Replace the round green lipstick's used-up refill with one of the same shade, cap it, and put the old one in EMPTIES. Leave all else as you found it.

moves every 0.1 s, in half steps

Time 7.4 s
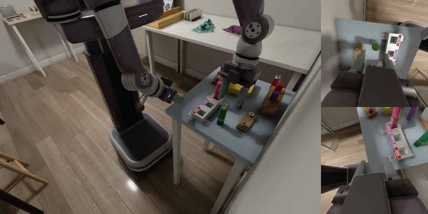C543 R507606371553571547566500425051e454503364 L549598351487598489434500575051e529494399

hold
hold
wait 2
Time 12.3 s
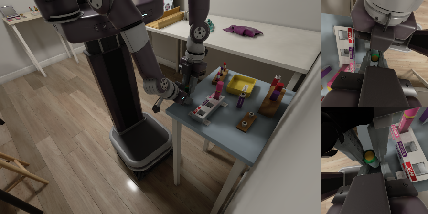C543 R520619382553571546566499425035e462517371 L519608382487598488434501575024e516485407

hold
R498498502500500500465
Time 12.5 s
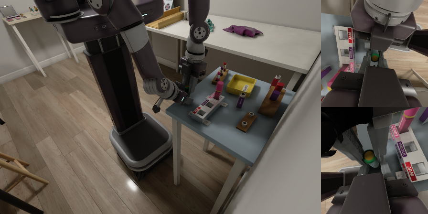C543 R520619382553571546566499425035e462517371 L519608382487598488434501575024e516485407

hold
hold
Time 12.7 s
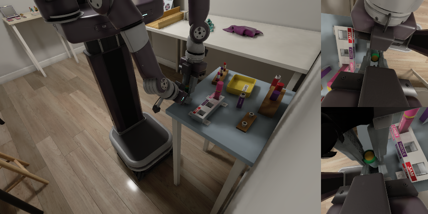C543 R520619382553571546566499425024e462517371 L518608382487598488434500575024e516485407

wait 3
L498488502
L500474500
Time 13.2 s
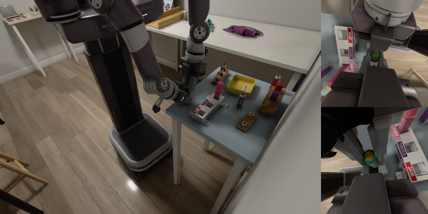C543 R520619382553570547566499425024e462517371 L519608382487599488434501575024e516485407

L498450500
L500428502500500502500
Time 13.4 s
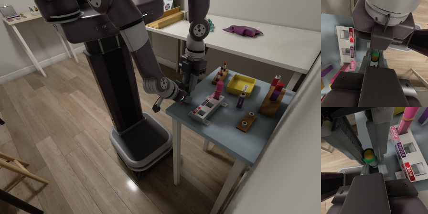C543 R519619382553571547566500425024e462516371 L519604382488599488434501575024e515481408

L508434512
L518458522
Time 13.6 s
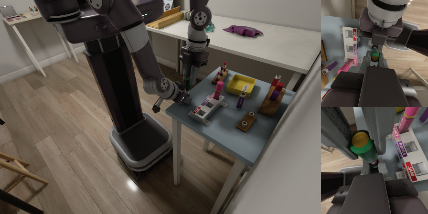C543 R520619382553571547566500425024e462517371 L519597383487598488434501575024e516475410

R500498500 L523490528502500500500
L527520529
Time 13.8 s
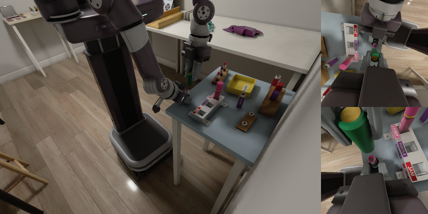C543 R520619382553571547566499425024e462517371 L522595386487598488434500575024e517473412

L529542531
L529558533
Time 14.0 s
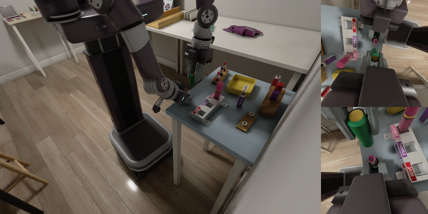C543 R520619382553571547566500425024e462517371 L525599388487598489434499575024e521477413

L523572528
L514580520
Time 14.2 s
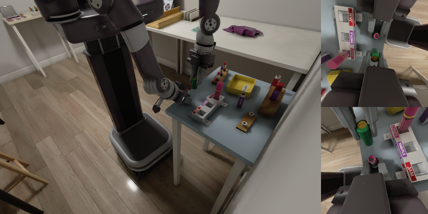C543 R520619382553571546566499425024e462517371 L528607392486598489434499575024e524484414

L506564510
L502538504
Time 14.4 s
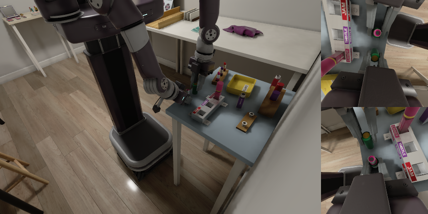C543 R520619382553571546566500425024e462517371 L529615393487598489434499575024e525491414

L498516502
hold
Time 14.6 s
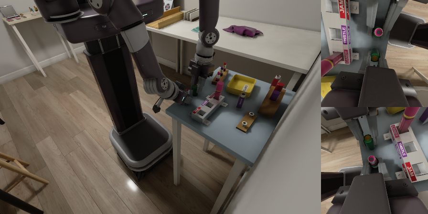C543 R520619382553571547566500425024e462517371 L529617393487599489434500575024e525493414

hold
hold
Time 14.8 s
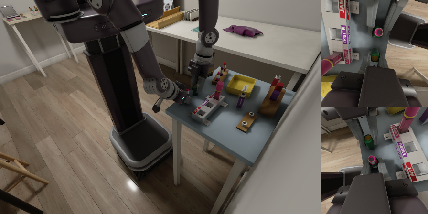C543 R520619382553571546566499425024e462517371 L529617393487599488434500575024e525493414

L498498500500500500500
hold
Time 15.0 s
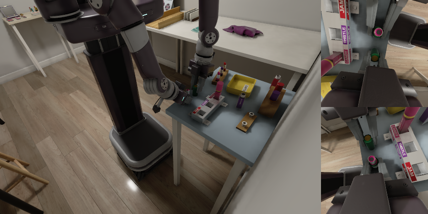C543 R520619382553571547566500425024e462517371 L529617393487599488434500575024e525493414

hold
hold
L498498502500500500513
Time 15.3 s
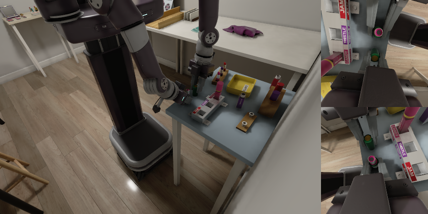C543 R520619382553571547566500425024e462517371 L529617393487599489434500575024e525493414

hold
hold
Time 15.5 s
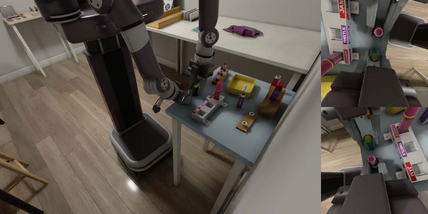C543 R520619382553571547566500425024e462517371 L529617393487599489434500575037e525493414

hold
hold
L498490500
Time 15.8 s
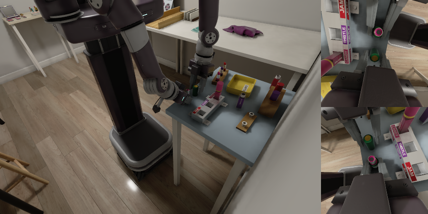C543 R520619382553571547566500425024e462517371 L529617393487599489434500575037e525493414

L496476500
L496450498
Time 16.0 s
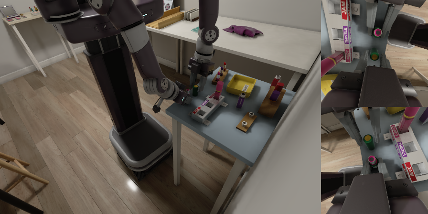C543 R520619382553571547566500425024e462517371 L529613393487599489434500575037e524491414

L494428494500500500494
L480430484
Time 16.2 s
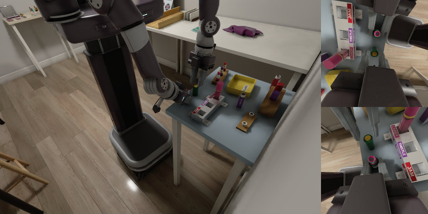C543 R520619382553571547566500425024e462517371 L528605392488599488434501575031e523484415

L467448469502500500494
L455482457
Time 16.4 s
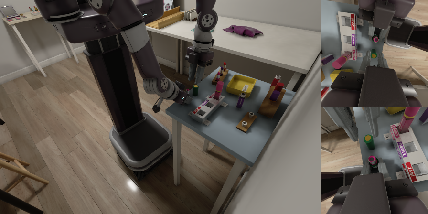C543 R520619382553571546566499425024e462517371 L525601388488599489434500575024e520479413

L451514451
L465538463
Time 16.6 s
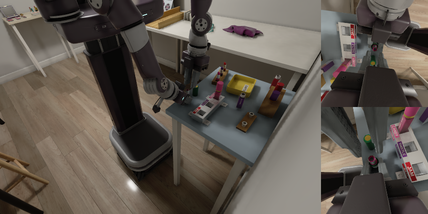C543 R520619382553571546566499425024e462517371 L520604383488599490434500575024e517480409

L482552484
L494544498
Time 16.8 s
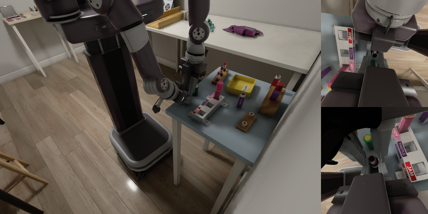C543 R520619382553571547566500425024e462517371 L518610381487599490434499575024e516485406

L500526502
L500510502
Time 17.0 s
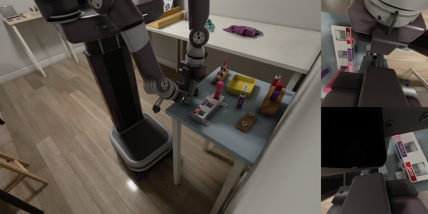C543 R520619382553571547566500425024e462517371 L519611382487599489434500575024e516489406

hold
hold
hold
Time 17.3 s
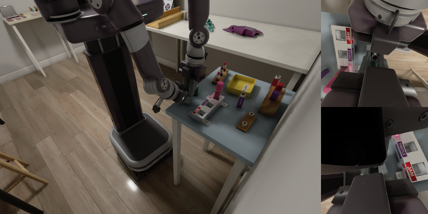C543 R520619382553571547566500425024e462517371 L519612382487599489434500575024e516489407

hold
L498502502500500500476
hold
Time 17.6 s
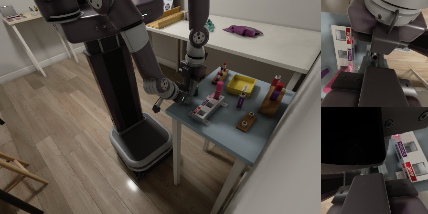C543 R520619382553571547566500425024e462517371 L519612382487599489434500575016e516489407

hold
hold
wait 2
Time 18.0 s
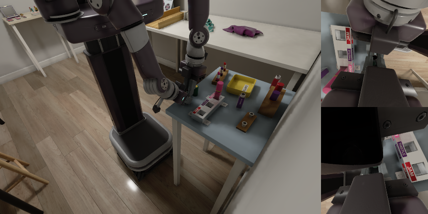C543 R520619382553571547566500425024e462517371 L519612382487599489434500575014e516489407

L498488500
L500474500
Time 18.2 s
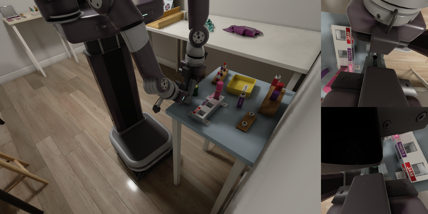C543 R520619382554570547566499425024e462517371 L519611382488599489434500575014e516488407

L502454502
L508442508
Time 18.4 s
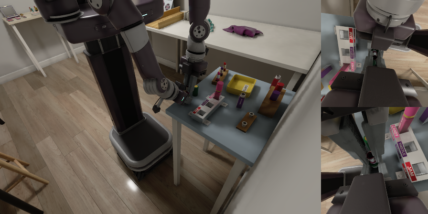C543 R520619382553571547566500425024e462517371 L519605382487599489434500575014e516484407

L530446523
L555458541
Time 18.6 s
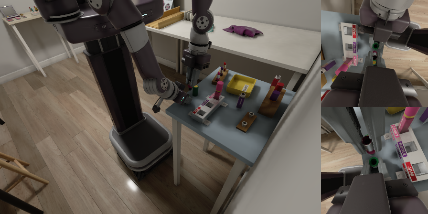C543 R520619382553571547566500425024e462517371 L523600384487599488434500575014e517479410

L577478554e559480537
L589498560e567498539
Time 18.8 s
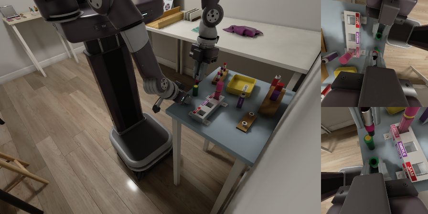C543 R520619382553571547566500425024e462517371 L532598390487598488434500575014e523476414

L595508558
L597510550
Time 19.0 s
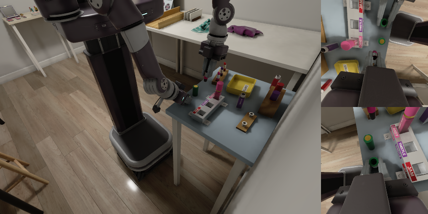C543 R520619382553571547566500425024e462517371 L539599395486598489434500575014e530478419

L601510536
L607510526500500498500
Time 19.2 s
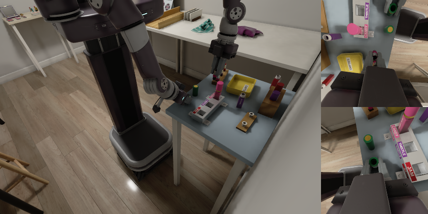C543 R520619382553571546566499425024e462517371 L553601399487598489434500575014e536480422

L610510514
L610510504
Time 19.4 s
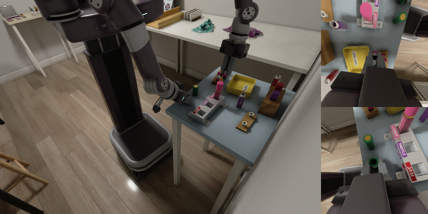C543 R520619382553571546566499425024e462517371 L565602400486598489434500575014e542484425

L608514498
L596522498
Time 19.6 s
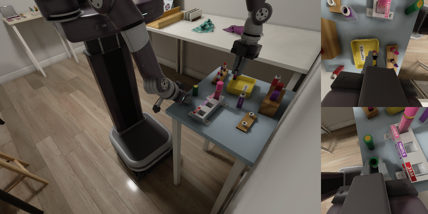C543 R520619382553571546566499425024e462517371 L576603400486598489434499575014e547489427

L566542497
L534558499
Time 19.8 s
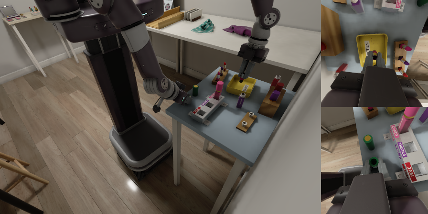C543 R520619382553571546566499425024e462517371 L582609400486598489434499575014e551496427

L510552500
L500536502
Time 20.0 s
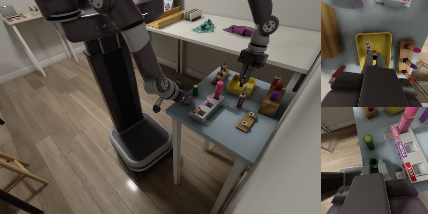C543 R520619382553571546566500425024e462517371 L583614400487598489434500575014e552502427

L498516502
hold
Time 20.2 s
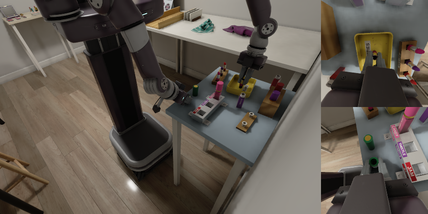C543 R520619382553571546566500425024e462517371 L583615400487599489434500575014e552504427

L498500500
hold
L498500500500500500513
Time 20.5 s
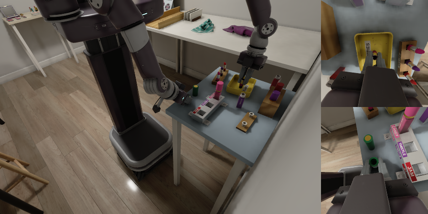C543 R520619382553571547566500425024e462517371 L583615400487599489434500575014e552504427

hold
hold
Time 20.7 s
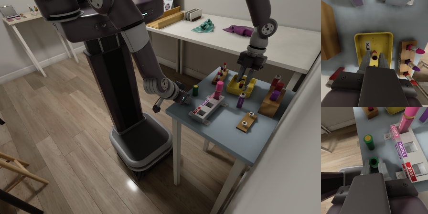C543 R520619382553571547566500425024e462517371 L583615400487598489434500575027e552505427

hold
hold
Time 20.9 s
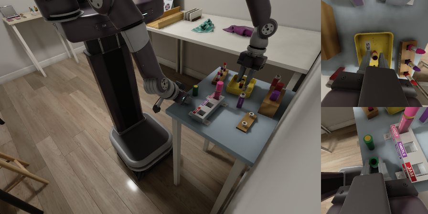C543 R520619382553571546566500425024e462517371 L583615400487598489434500575027e552505427

L498486500
L496470500
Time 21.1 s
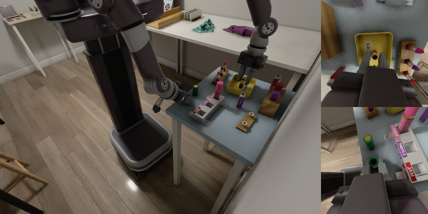C543 R520619382553571547566500425024e462517371 L583614400487599489434500575027e552504427

L492446504500498500500
L484430510500496500503
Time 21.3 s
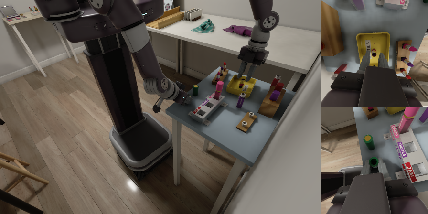C543 R520619382553571547566500425024e462517371 L582608400488599488433500574027e551499427

L466432521500486500500
L443448535500476500500
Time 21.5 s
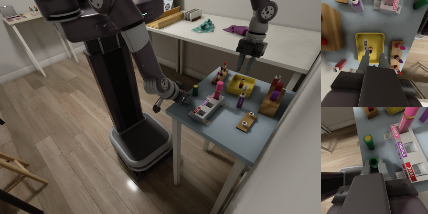C543 R520619382553571547566500425024e462517371 L578601403489599487429501570030e549491429

L427472545502470502500
L421490550502468502504
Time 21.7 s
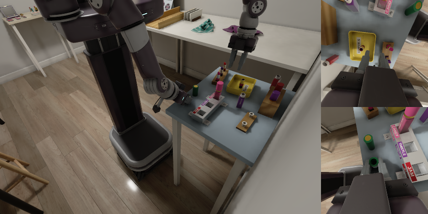C543 R520619382553571547566500425024e462517371 L571599408490599486421500562034e546484431

L425502549500470502500
L433508543500474500500
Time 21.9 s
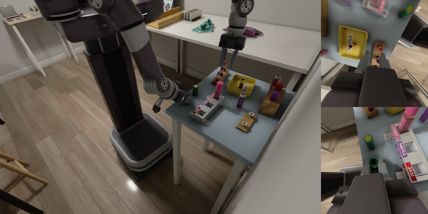C543 R520619382553571547566500425024e462517371 L563600413491598485415501553034e544480434

L457514527502484500500
L478520514502492502500
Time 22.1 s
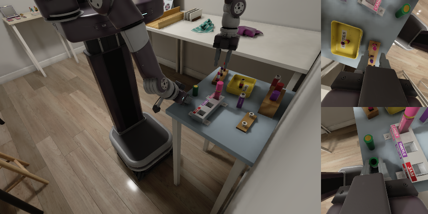C543 R520619382553571546566499425024e462517371 L560602415492599485413500548034e542480435

L492514502
L496504500500500500500
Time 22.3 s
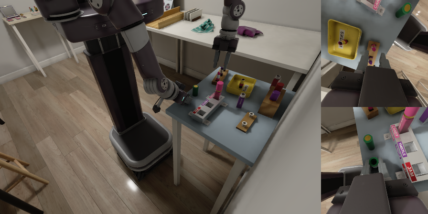C543 R520619382553571547566500425024e462517371 L559603415492599485412500548034e542481435

hold
hold
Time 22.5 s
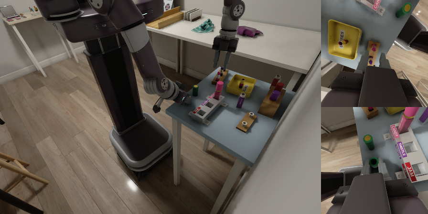C543 R520619382553571547566500425024e462517371 L559603415492599485412500548034e542481435

hold
hold
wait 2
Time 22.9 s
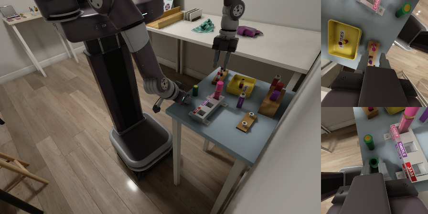C543 R520619382553571547566500425024e462517371 L559603415492599485412500548034e542481435

hold
L498508494
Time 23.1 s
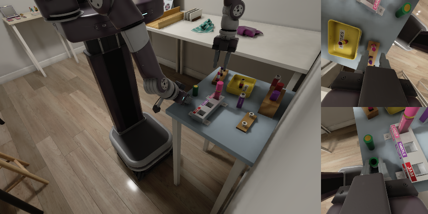C543 R520619382553571546566500425024e462517371 L559603415492599485412500548034e542481435

L498522488498500500500
L498538488
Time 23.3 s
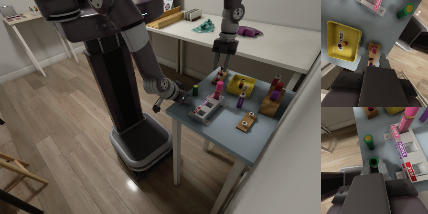C543 R520619382553571546566499425024e462517371 L559606413492598485412500548034e543484434

L498546492498500500491
L498538496
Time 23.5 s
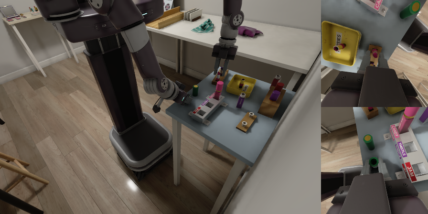C543 R520619382553571546566500425024e462517371 L559612413491598484412500548025e543489433

L496522500
L498508500
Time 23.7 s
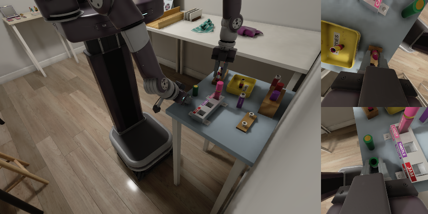C543 R520619382553571546566500425024e462517371 L559614413491598484412500548025e544491433

hold
L498498500
L496498500500500500475
